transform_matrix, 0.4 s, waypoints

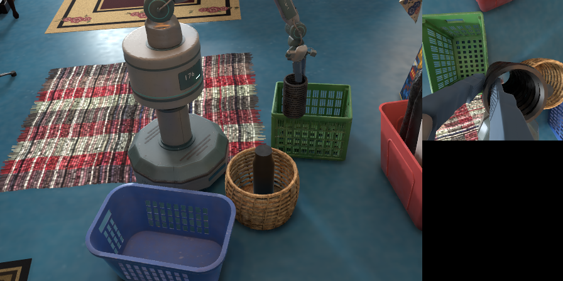R 492 376 530, 12 1 -99, 11 -99 1, 16. Camera 1317 -1184 1694, -51 56 -66, 78 62 -8
matrix: 0.987 0.106 0.124 0.492 0.106 -0.994 0.008 0.376 0.124 0.006 -0.992 0.530; gripper: 0.016

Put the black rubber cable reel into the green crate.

matrix: 0.892 0.437 0.114 0.402 0.434 -0.900 0.048 0.483 0.124 0.007 -0.992 0.516; gripper: 0.000
